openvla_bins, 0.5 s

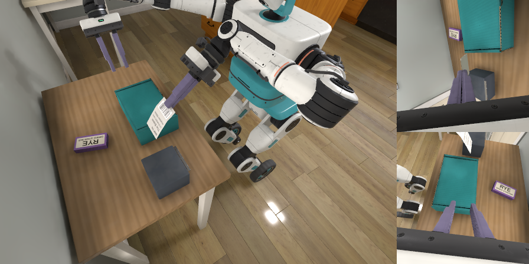R -293 -244 760, 28 89 37, -86 41 -32, 38. L -86 -86 622, -68 69 25, 52 21 83, 0. Base. Camera 644, 2 -60 -80

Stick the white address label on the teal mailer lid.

128 128 128 128 128 128 75 74 70 178 124 122 132 0 128 128 128
